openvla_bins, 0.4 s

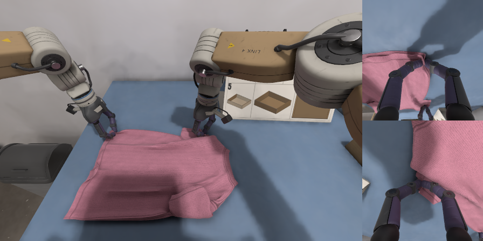R 76 44 562, 0 70 71, -76 46 -45, 0, tips 0 -9 143, 0 4 142. L -243 43 563, 20 68 70, 1 -72 69, 0, tips 0 10 143, 0 -7 143. Base. Head 0 45. Camera 1244, 0 -70 -71

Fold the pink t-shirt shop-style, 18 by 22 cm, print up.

127 129 127 128 128 128 0 128 135 123 128 120 120 128 129 126 128 128 128 0 128 121 122 128 138 119 128 128 128 128 128
